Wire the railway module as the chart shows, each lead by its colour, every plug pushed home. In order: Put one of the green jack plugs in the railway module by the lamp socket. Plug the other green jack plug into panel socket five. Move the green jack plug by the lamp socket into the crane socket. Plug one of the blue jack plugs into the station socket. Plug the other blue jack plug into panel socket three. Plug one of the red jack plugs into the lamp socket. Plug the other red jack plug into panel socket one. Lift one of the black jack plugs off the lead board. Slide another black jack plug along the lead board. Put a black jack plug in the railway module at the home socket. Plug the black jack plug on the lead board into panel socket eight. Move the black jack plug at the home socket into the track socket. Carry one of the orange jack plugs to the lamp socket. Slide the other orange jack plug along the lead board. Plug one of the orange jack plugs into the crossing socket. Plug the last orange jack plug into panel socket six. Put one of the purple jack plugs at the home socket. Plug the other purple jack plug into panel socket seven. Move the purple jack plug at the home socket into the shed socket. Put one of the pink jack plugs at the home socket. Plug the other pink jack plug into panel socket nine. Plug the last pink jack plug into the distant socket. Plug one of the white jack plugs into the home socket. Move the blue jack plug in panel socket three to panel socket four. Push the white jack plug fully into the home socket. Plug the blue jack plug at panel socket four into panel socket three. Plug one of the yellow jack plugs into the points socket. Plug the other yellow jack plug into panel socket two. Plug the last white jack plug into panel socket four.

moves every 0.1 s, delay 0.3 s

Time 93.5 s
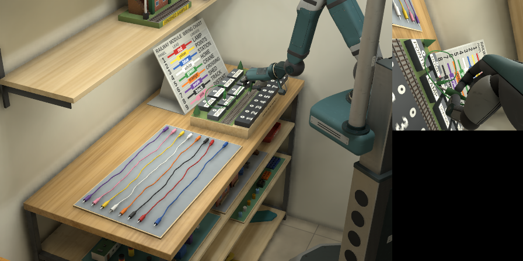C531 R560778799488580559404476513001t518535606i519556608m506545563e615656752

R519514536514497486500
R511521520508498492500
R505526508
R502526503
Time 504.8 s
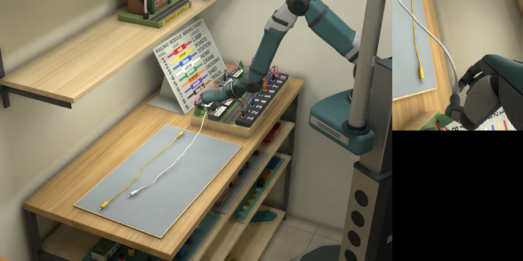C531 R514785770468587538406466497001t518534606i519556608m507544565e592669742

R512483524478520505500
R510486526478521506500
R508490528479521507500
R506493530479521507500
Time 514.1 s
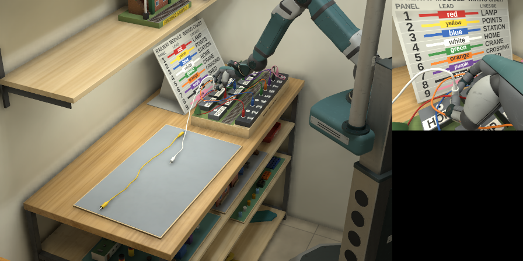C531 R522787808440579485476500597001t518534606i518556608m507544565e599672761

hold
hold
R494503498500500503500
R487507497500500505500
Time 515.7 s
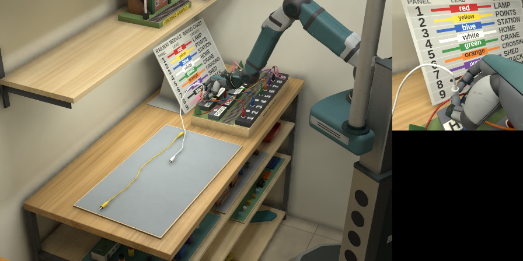C531 R511795805432572486474495596001t517534607i519556608m507544565e591683763

hold
hold
Rt501505498
Rt501506497i501494497m500501499
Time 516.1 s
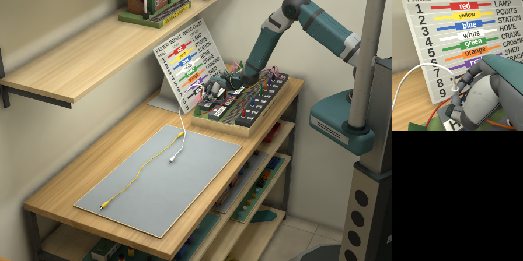C531 R511796805432572485474496597001t517534607i519556608m507544565e590684763

Rt501507497i501493496
R502499500t501508496m500501498
R505498501500501500500i502492496
R508498503t500507497i501493497
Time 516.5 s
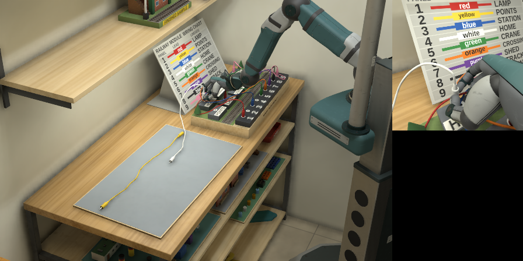C531 R511796805432572485474496597002t518534607i519556608m507545564e590684763

R510499503500501500500t500505498i501495498
R511500503500502500500t500504498i500496498m500499501
R511500504
R512500504500502500500m500499502
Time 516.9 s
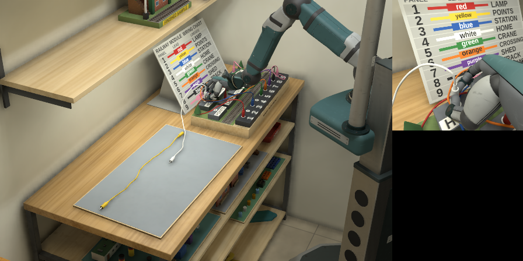C531 R514796806432572486476496597002t517534607i518556608m507545563e592682763

R511500503
R509499502500501500500
R504500501
R498500500
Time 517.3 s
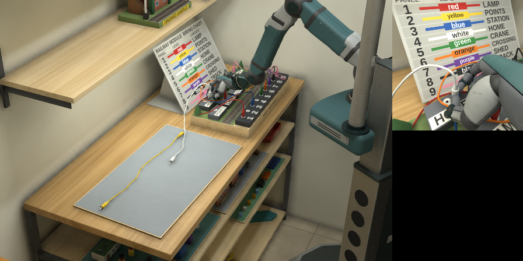C531 R519796807432572488478496597001t517534607i518556608m507544564e593681765

R494500499500499500500
R492500498
R493500497500499500500
R493500498500499500500
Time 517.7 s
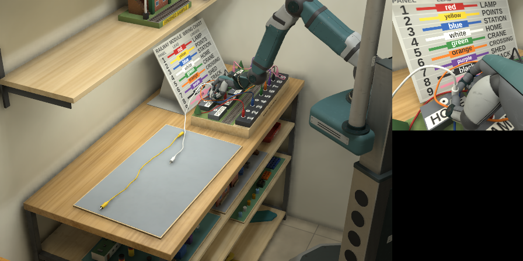C531 R518795807432572488478496597001t517534607i518556608m507544565e593681764

R494500498
R495500499
R496499499500499500500
R496499499
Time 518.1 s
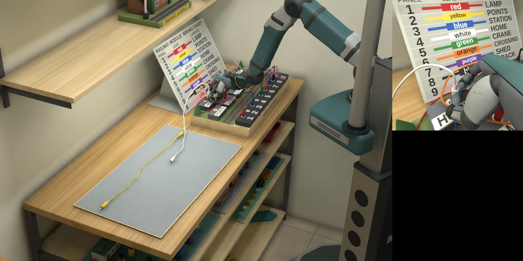C531 R515796806432572487477496597001t517534607i518556608m507544565e592682764

R495500499
R495500499
R497500499
R499500499
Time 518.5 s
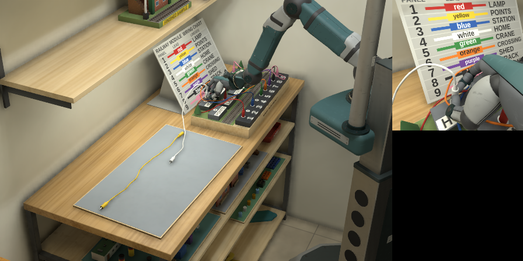C531 R513796806432572486476496597001t517534607i518556608m507544565e591683764

hold
hold
R505499502
R510499503500501500500
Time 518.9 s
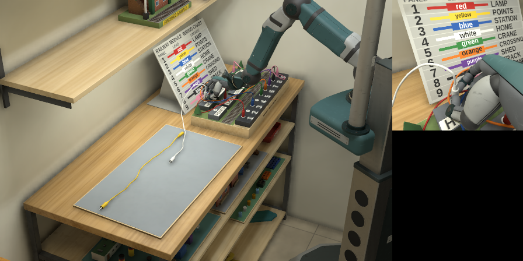C531 R513796806432572486475496597001t517534607i518556608m507544565e591683763

R513500504500502500500
R513500505500502500500
R513500505500502500500
R513500505500502500500
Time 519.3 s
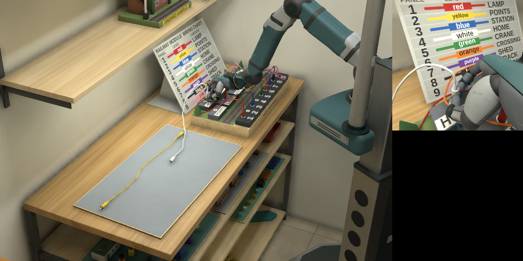C531 R516795807432572487477496597001t517534607i518556608m507544565e592682764

R512500504500502500500
R509501503
R502500501
R496500499
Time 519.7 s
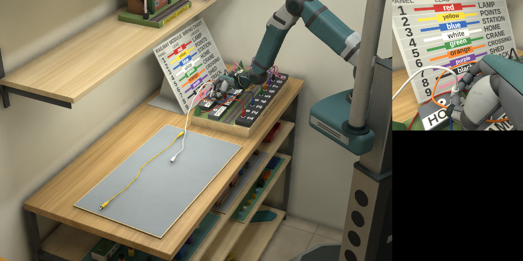C531 R521796809432572489480496598001t517534606i519556608m507544565e594681765

R493500497500499500500
R493500497500499500500
R493499497500499500500
R493500497500499500500
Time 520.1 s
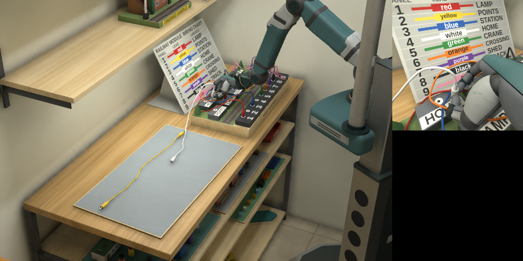C531 R520796808432572489479496598001t517534606i519556608m507544565e594681765

R494500498
R495500498500499500500
R495499498
R496500498
